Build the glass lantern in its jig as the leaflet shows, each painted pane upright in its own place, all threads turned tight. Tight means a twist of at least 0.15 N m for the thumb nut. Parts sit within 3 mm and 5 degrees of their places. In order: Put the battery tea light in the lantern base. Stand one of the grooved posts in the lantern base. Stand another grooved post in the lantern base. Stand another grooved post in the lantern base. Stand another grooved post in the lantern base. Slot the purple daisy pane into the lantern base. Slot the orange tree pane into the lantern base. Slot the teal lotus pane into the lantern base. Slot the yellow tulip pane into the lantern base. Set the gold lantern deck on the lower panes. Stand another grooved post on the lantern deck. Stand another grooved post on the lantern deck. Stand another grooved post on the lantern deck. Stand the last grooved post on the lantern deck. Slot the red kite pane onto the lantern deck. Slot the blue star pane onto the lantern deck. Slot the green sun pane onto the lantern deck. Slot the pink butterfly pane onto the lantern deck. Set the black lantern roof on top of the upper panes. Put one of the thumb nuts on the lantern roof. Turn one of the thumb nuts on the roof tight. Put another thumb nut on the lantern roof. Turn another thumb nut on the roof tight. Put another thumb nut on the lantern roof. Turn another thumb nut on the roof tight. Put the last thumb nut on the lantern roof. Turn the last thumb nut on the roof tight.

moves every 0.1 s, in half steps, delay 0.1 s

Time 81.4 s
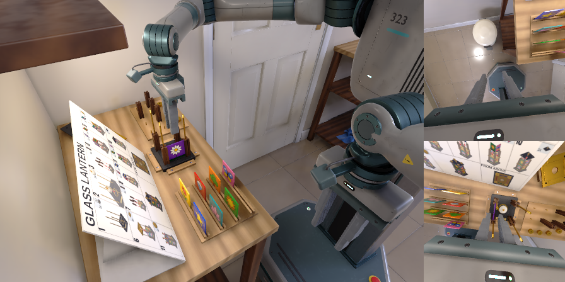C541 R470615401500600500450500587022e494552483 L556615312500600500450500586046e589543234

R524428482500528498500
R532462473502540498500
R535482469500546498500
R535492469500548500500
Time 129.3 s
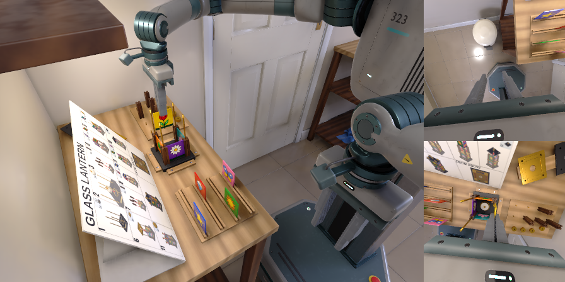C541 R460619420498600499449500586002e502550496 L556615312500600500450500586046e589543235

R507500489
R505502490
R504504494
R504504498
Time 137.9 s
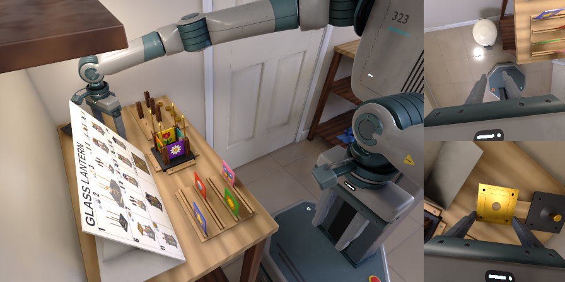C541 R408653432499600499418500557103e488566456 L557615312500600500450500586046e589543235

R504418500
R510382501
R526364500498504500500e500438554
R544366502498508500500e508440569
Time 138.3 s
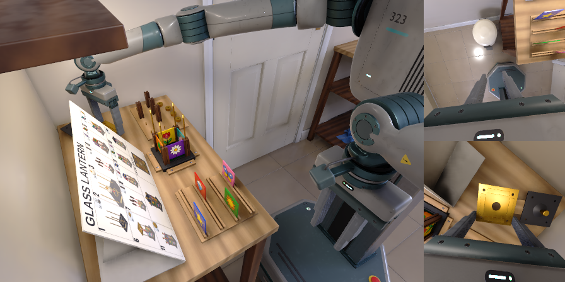C541 R408638432499600500418499557103e488559464 L556615312500600500450500586046e589543235

R568378500500514498500e521446582
R588392501500518498500e527454589
R602400500500520498500
R610406501498520498500
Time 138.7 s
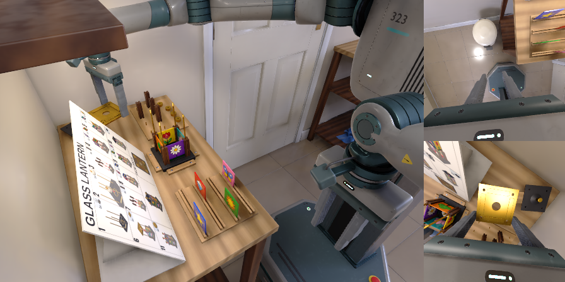C541 R421619432499600500423499564103e493550480 L556615312500600500450500586046e589543235

R617412494498522498500
R622424486498524498500
R625444470498524496500
R628466456498524496500
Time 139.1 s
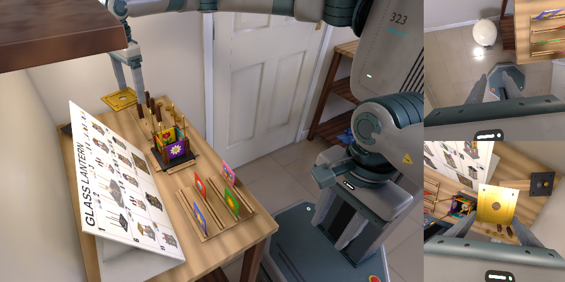C541 R440606430498600500433499574103e499546492 L556615312500600500450500586046e589543234

R629484444500522496500
R630494438500522498500e507500511
R624498438498522498500e502500502
R613500443498520498500e498498498
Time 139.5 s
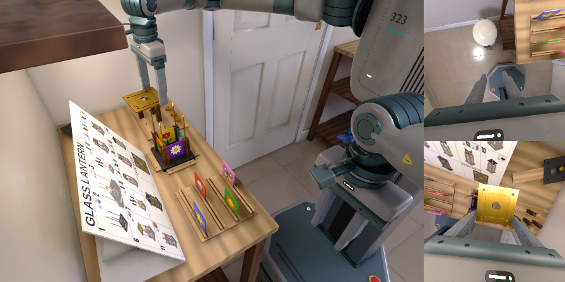C541 R458605422499600500441499581103e501546495 L556615312500600500450501586046e589543234

R590504455498516498500
R563508469
R536516481498506498500
R519520490
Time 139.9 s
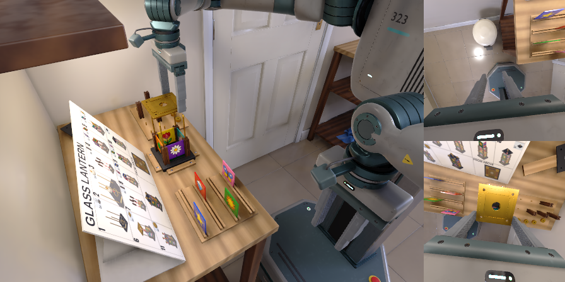C541 R472606415499600500449500586103e501546495 L556615312500600500450500586046e589543235

hold
R504506498500500500500
hold
hold
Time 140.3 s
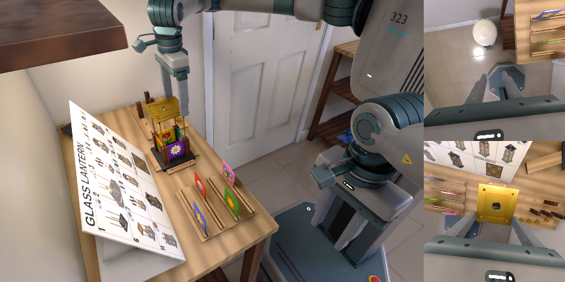C541 R473608415500600499449501586103e501547495 L556615312500600500450500586046e589543235

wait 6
R502498500
R502502498500500502500
R502506498
R504508498
R504508500500500502500
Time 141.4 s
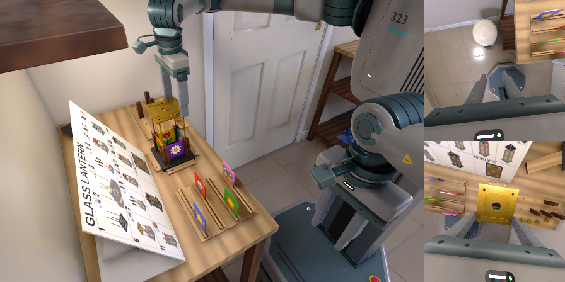C541 R473609415500600500449500586103e501548495 L556615312500600500450500586046e589543235

R504508500
R502506500
hold
R502500498
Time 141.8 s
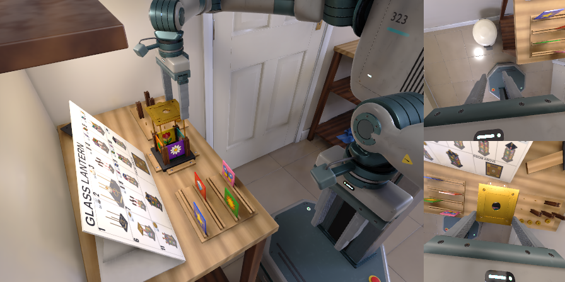C541 R473611415499600500449500586103e501548495 L556615312500600500450500586046e589543235

hold
hold
R502518500
R502538500
R502560500
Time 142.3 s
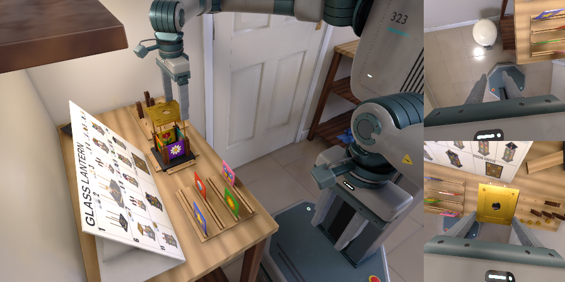C541 R473613415499600500449500586103e501550495 L556615312500600500450500586046e589543235

R504570500
R502574500
R504572498
R502562500
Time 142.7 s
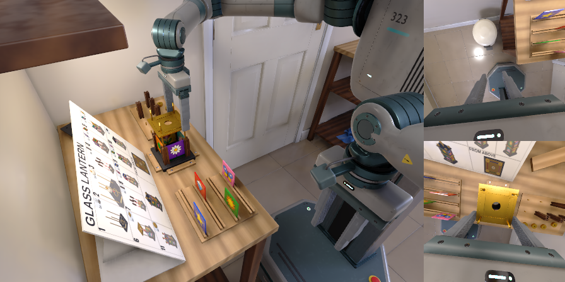C541 R473625415499600500449500586103e502554495 L556615312500600500450500586046e589543235

R502548500
R502532500
R504522500
hold
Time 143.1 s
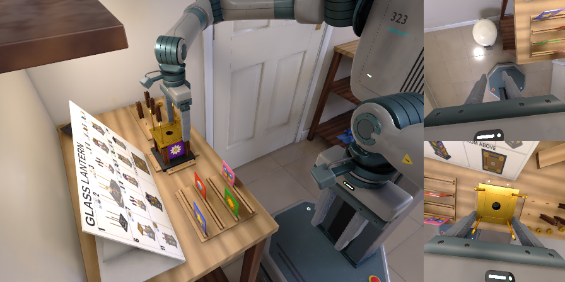C541 R473633415499600500449500586103e502557494 L556615312500600500450500586046e589543235

hold
R502500498
hold
hold
R502496500
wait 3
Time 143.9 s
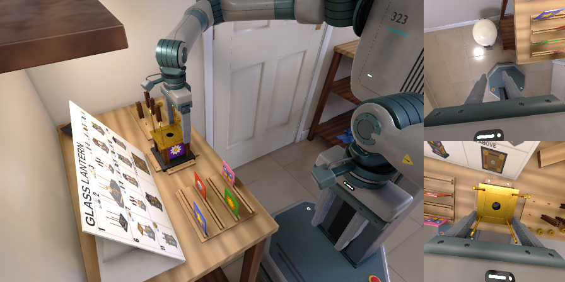C541 R473634415499600500449500586103e502558494 L556615312500600500450500586046e589543235

R502498500500500500512
hold
hold
hold
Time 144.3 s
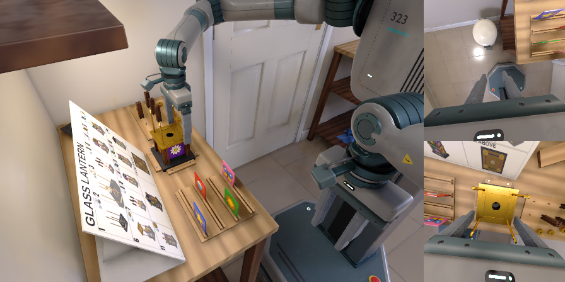C541 R473634415499600500449500586115e502558494 L556615312500600500450500586046e589543235

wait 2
R504476498
R504450498
R502416498
R502390500
R500376504
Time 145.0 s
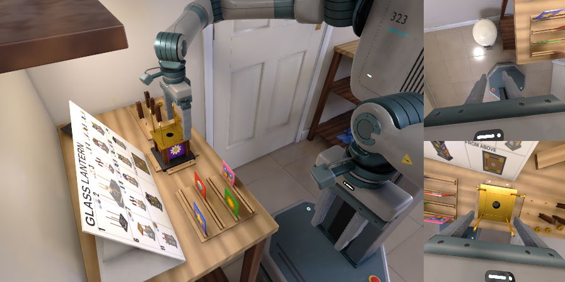C541 R473626415499600499449500586115e502554495 L556615312500600500450501586046e589543235

R493376515500500500460
R476408546500500500460
R455446581500500500460
R441480605502500498460e536478551
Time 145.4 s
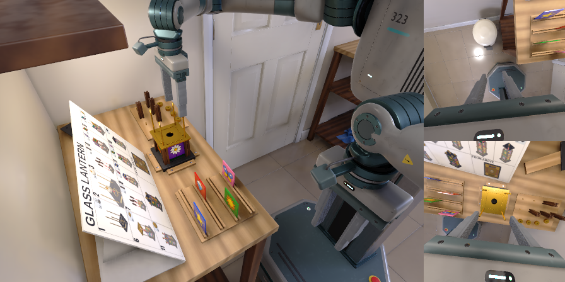C541 R470608419498600499449500586066e504548499 L556615312500600500450500586046e589543235

R434500615
R432514617
R432524615
R434532613
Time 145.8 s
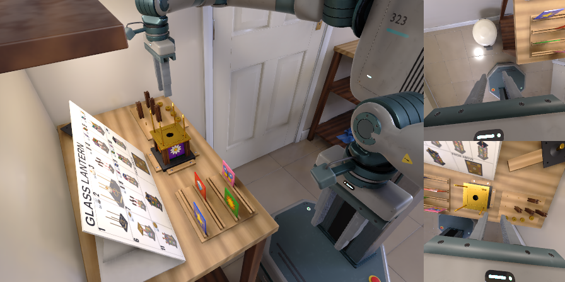C541 R459608438500600500449500586036e510546507 L556615312500600500450500586046e589543235

R436534613
R436534613502502502500
R434536613
R434536613
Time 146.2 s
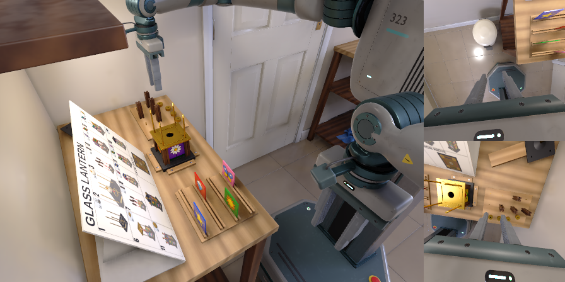C541 R448614457500600500449500586036e514547511 L556615312500600500450500586046e589543234

R435536611e498502498
R439536607
R444538600
R456544577
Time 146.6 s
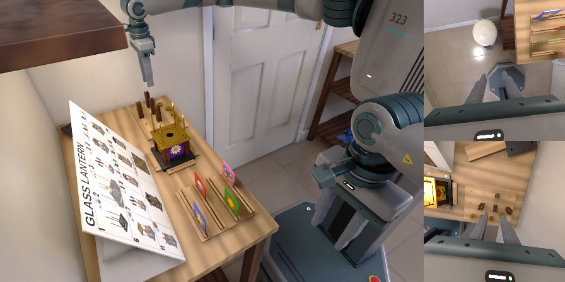C541 R438620473500600499450501586036e514547511 L556615312500600500450500586046e589543234

R469548554
R484550529
R495546512
R500532502
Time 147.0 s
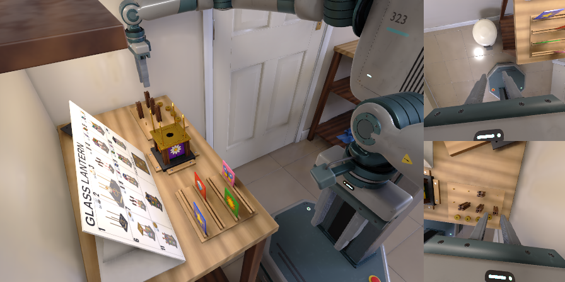C541 R431628484500600500450500586036e513549509 L556615312500600500450501586046e589543234

hold
hold
hold
hold
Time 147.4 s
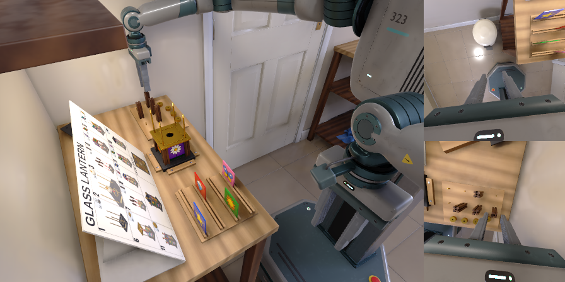C541 R431632485500600500450500586036e512551509 L556615312500600500450501586046e589543234

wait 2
R502516498
R502536498
R502548498
R502544500
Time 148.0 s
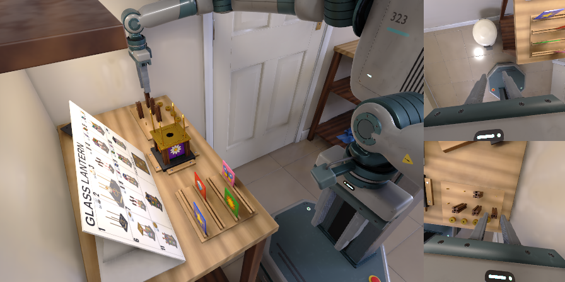C541 R431635485499600500450500586036e512552508 L556615312500600500450500586046e589543234

R502528500500500500500
hold
R504502498
hold
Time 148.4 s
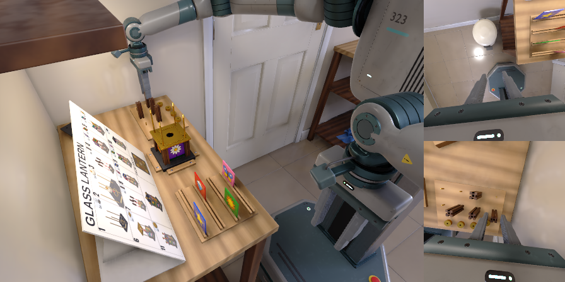C541 R431641485500600500450500586036e511554507 L556615312500600500450501586046e589543234

R502498498500500500474
hold
hold
hold
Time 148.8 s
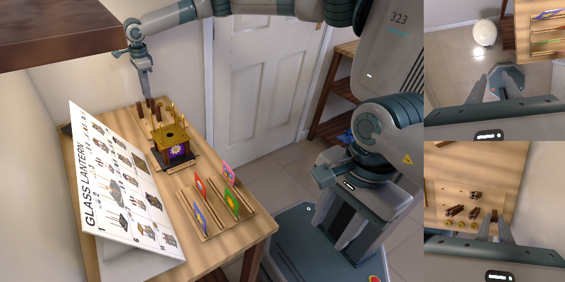C541 R431641485500600500450500586017e511554507 L556615312500600500450501586046e589543234

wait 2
R504474498
R504448498
R504414500
R506390497
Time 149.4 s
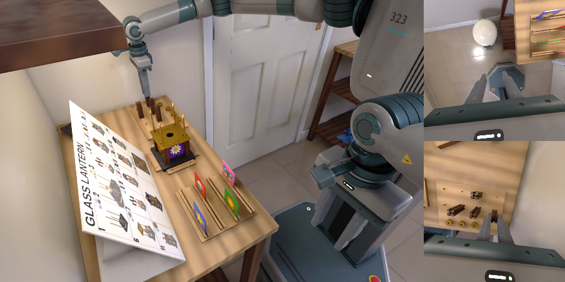C541 R431637485500600500450500586017e512552508 L556615312500600500450501586046e589543234

R510380477
R518384453e494462500
R528402426e492468495
R536418405e487478489
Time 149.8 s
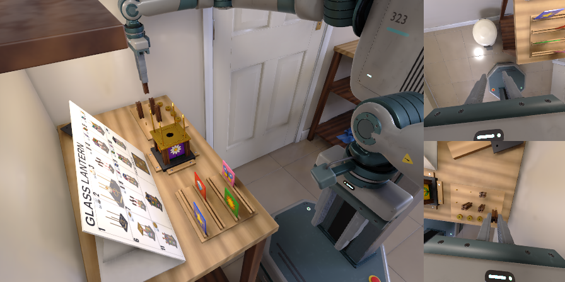C541 R432620481499600500450500586017e513548510 L556615312500600500450501586046e589543234

R543434391
R546440385
R546442383
R546444381
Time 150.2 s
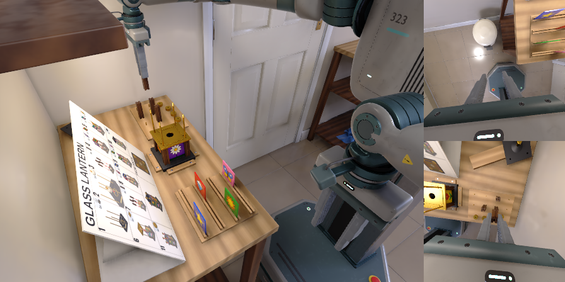C541 R439607462499600501450499587017e511544507 L556615312500600500450501586046e589543234

R544444379
R544444379
R546446381
R546448381e455488440
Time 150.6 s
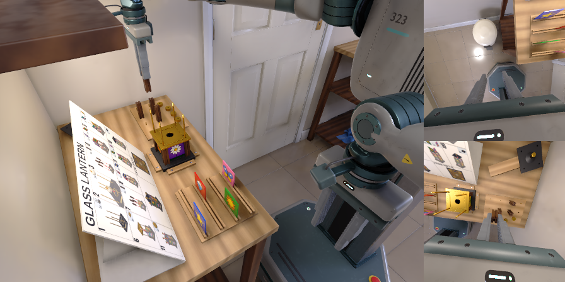C541 R446598442499600500450499587017e505543501 L556615312500600500450501586046e589543235

R546458379e453488434
R546472375e454494430
R549486374e454496426
R549494374e454500420
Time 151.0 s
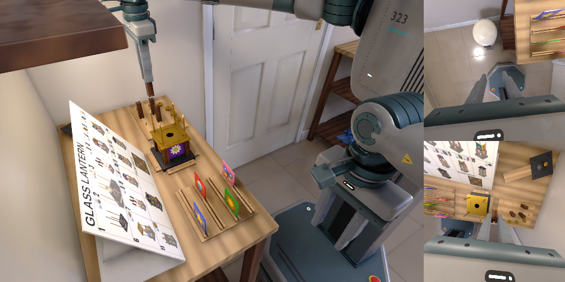C541 R453592422500600500450499587017e497542490 L556615312500600500450501586046e589543235

R546498379
R541500391
R533506418
R523510444
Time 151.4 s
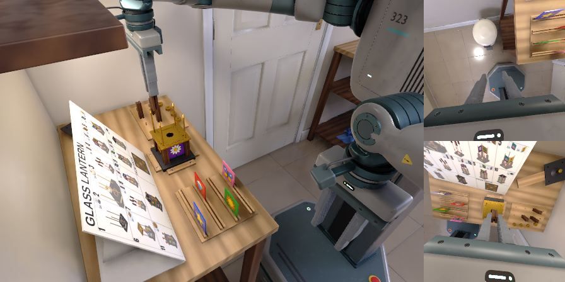C541 R460592402500600501450499587017e491542478 L556615312500600500450501586046e589543235

R514516471
R507518487
R504514496
hold
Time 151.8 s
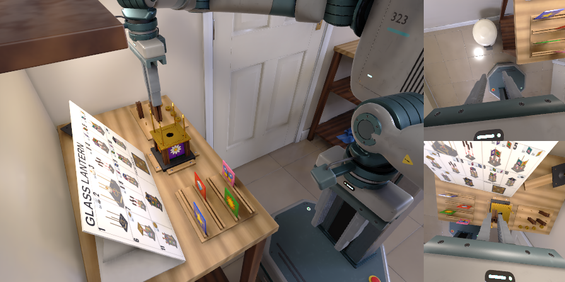C541 R462594397500600500450500586017e490544475 L556615312500600500450500586046e589543235

hold
hold
hold
hold
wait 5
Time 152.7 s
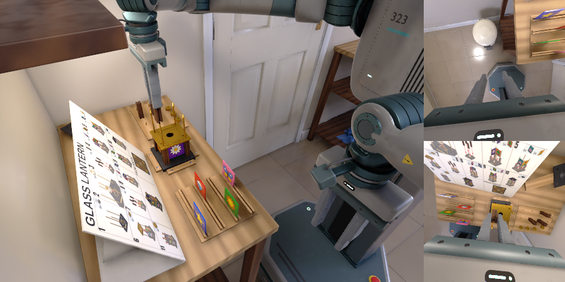C541 R462595397500600500450500586017e490544475 L556615312500600500450500586046e589543235

hold
R502500500
R502504500500498500500
R504506502
R504508502
R504508500
R502508500
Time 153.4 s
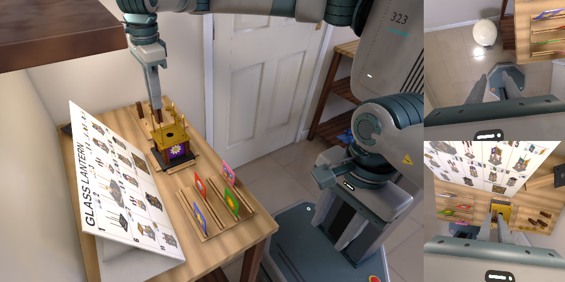C541 R462597397500600500449500586017e490545476 L556615312500600500450500586046e589543235

hold
R502502500
hold
hold
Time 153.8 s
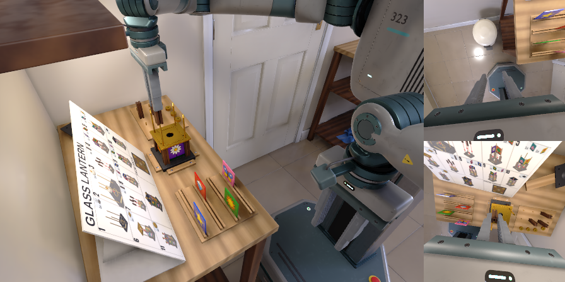C541 R462598397500600500449500586017e491545476 L556615312500600500450500586046e589543235

hold
R504522498
R502548498
R502576498498500502500
R502590498
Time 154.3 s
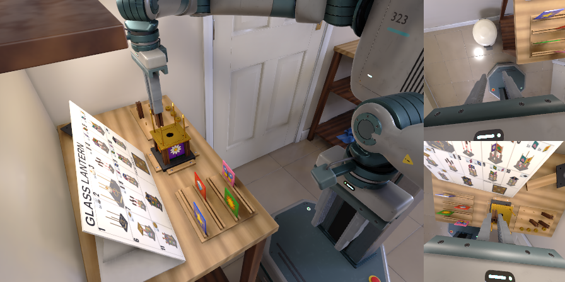C541 R462601397500600500449500586017e491547476 L556615312500600500450500586046e589543235

R502586500496500502500
R502570500
R502548500
R504530498
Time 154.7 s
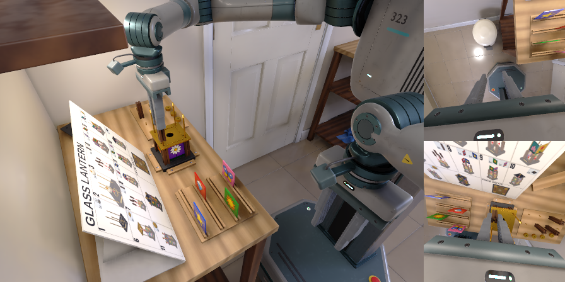C541 R462616397500600498449501586017e492554478 L556615312500600500450500586046e589543235

R502516498
R502506498
hold
hold
